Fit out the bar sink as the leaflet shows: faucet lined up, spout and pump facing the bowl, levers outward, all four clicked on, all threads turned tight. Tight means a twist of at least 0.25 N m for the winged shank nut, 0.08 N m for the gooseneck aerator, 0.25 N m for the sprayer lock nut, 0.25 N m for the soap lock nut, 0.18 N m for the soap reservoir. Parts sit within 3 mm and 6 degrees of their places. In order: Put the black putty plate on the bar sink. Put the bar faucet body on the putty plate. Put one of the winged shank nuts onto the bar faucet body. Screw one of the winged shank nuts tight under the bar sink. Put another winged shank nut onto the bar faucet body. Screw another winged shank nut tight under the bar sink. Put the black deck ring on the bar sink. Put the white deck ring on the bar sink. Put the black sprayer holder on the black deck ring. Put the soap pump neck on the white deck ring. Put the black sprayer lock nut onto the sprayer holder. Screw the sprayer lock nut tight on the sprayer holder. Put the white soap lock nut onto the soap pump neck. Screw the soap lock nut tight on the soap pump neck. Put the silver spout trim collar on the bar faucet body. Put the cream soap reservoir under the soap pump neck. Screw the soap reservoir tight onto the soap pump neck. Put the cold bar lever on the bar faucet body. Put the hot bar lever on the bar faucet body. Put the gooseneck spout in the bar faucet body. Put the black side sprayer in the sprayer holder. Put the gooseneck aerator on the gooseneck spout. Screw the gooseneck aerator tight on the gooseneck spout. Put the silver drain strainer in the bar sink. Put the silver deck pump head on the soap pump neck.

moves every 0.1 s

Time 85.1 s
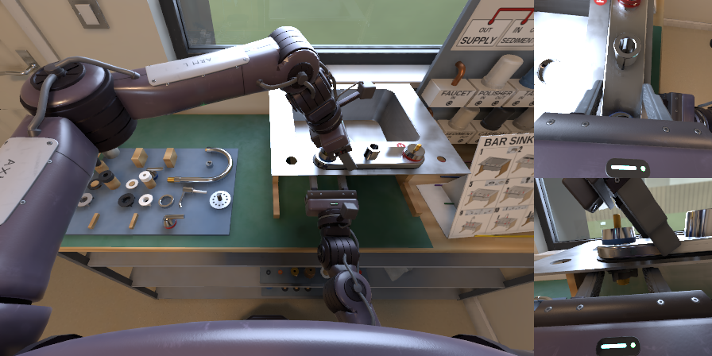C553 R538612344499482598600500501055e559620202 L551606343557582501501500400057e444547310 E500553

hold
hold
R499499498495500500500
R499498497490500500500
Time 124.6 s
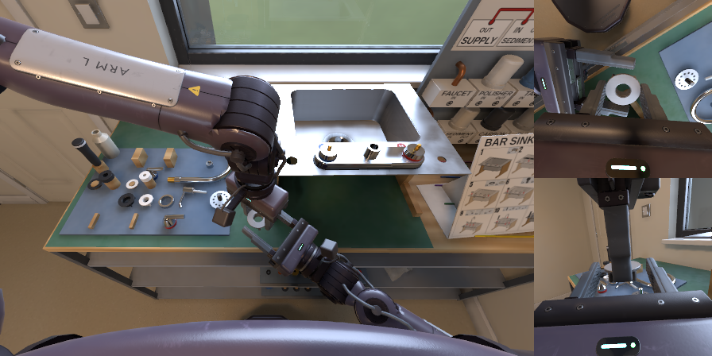C553 R494617309421481558559500581065e608608224 L497618308500600500420500560048e427523301 E500553

hold
R500500499500500500460
R500500499500500500460
R499500499500500500460
hold
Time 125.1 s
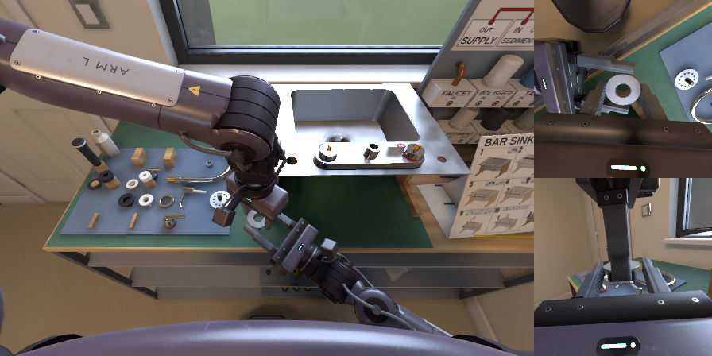C553 R494617309421481558559500581049e608608224 L497618308500600500420500560048e427523301 E500553

R499499498500500500460
R500499499500500499490
R500499499500500499490
R500499499500500500490
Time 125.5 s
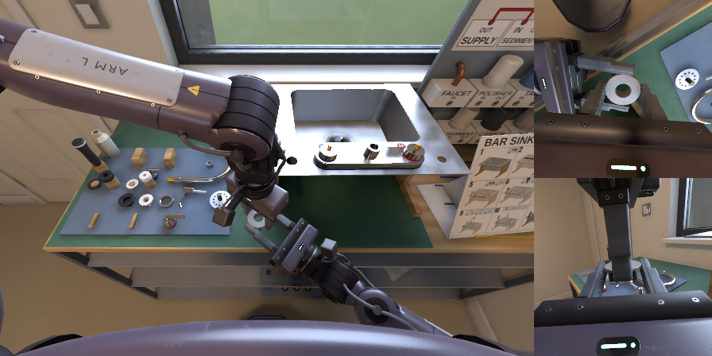C553 R494617309421481558559500581048e608608224 L497618308501600500420500560048e427523301 E500553

L499500498500500501500
hold
hold
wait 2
L498500499500500500515
